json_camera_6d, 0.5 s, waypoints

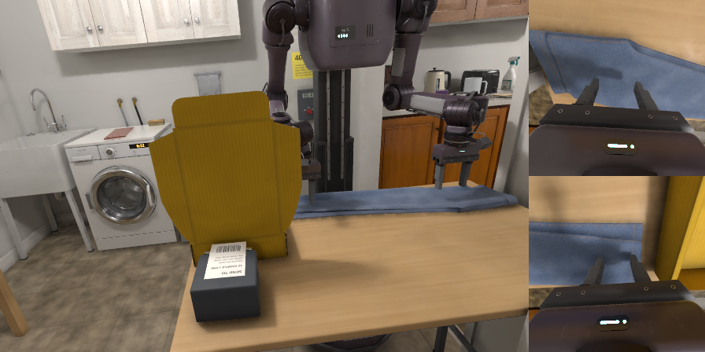R 117 73 917, 9 93 35, -99 12 -6, 48. L 556 22 881, 8 94 35, -99 10 -5, 64. Base. Camera 436, -8 -93 -35
{"right": {"position": [0.117, 0.073, 0.917], "rotation": [0.097, 0.344, -0.934, -0.991, 0.116, -0.060], "gripper": 0.048}, "left": {"position": [0.556, 0.022, 0.881], "rotation": [0.085, 0.339, -0.937, -0.993, 0.105, -0.053], "gripper": 0.064}, "base": [0.000, 0.000, 0.000]}

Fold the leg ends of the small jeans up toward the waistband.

{"right": {"position": [0.104, 0.086, 0.923], "rotation": [0.087, 0.340, -0.936, -0.993, 0.109, -0.053], "gripper": 0.048}, "left": {"position": [0.567, 0.011, 0.870], "rotation": [0.095, 0.343, -0.934, -0.992, 0.112, -0.060], "gripper": 0.047}, "base": [0.000, 0.000, 0.000]}
